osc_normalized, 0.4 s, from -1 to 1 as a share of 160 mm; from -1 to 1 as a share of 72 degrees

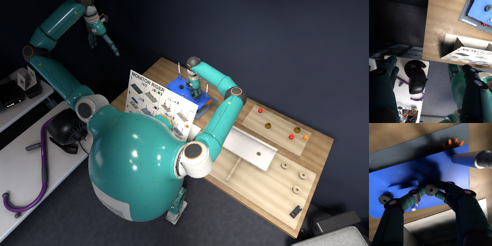R 503 10 911, 1 -1 -100, -47 -89 0, 17, tips 0 -18 144, 12 17 146, -12 16 146. L 332 410 1216, -1 -1 -100, 0 -100 1, 126, tips 0 75 145, 12 -74 147, -12 -74 147. Base. Camera -220 -358 1876, 46 28 -84, 48 -88 -3

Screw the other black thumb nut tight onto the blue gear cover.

[0.001, 0.000, 0.006, 0.000, 0.000, 0.100, 0.70, 0.000, -0.130, 0.054, 0.000, 0.111, 0.038, 0.000, 0.102, 0.035, 0.000, 0.000, 0.000, 0.000, 0.000, 0.000, -1.00, 0.000, 0.000, 0.000, 0.000, 0.000, 0.000, 0.000, 0.000, 0.000, 0.000, 0.000, 0.000]
